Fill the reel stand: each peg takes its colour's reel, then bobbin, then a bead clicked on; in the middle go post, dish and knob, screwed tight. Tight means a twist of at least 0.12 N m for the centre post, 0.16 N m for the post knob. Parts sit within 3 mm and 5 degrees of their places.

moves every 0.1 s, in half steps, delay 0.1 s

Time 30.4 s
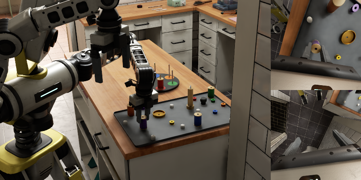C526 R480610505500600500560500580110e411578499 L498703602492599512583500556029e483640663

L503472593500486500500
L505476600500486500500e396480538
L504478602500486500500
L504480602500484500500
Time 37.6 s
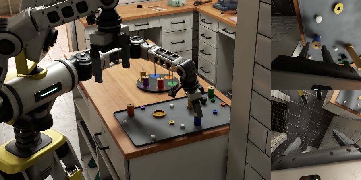C526 R479610505500600500560500580110e411578499 L556702603525597504485500599041e493643654

L500516500
hold
hold
L500500500500500500485
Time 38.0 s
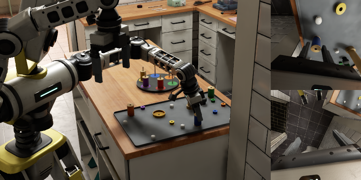C526 R479610505500600500560500580110e411578499 L556705603526597504485500599041e494644654

hold
L500500500
hold
L500500500500500500493
L500500500500500500504
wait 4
L500466500
L500430500
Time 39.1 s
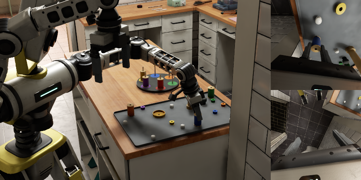C526 R479610505500600500560500580110e411578499 L556705603526597504485500599030e494644654

L499408502
L498402510500498500500
L490406533500492500500
L483422558500488500500
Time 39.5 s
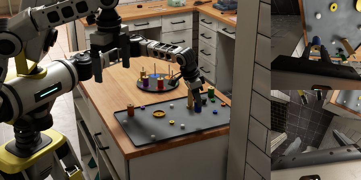C526 R479610505500600500560500580110e411578499 L556687604526597504484500599030e493642655

L476452581500484500500
L470480596500482500500e445496543
L469496604500480500500e437502547
L469504604502480501500
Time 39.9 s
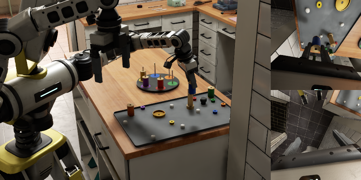C526 R479610505500600500560500580110e412578499 L551675621525596507473501596030e484640663

L468506603502480501500
L468508603500480500500
L469506604500480500500
L468506603499480502500e444504519
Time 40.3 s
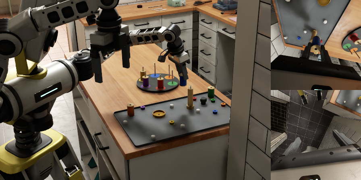C526 R479610505500600500560500580110e412578499 L544676644524596511458500591030e468640671

L468506603500480500500e449508515
L469506604502480501500
L469504604502478501500
L468504603500478500500
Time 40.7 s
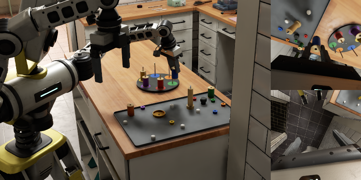C526 R479610505500600500560500580110e411578499 L536678670521597514443500582030e454640675

L468506603500480500500
L468506603502480501500
L468506603502480501500
L468506603501480498500e489506502
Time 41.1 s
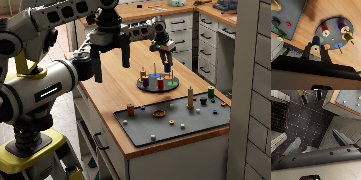C526 R479610505500600500560500580110e411578499 L530679690519597517432500573030e449640675

L468506603501480498500
L468504603502480501500
L468504601502480501500
L470504598502480501500
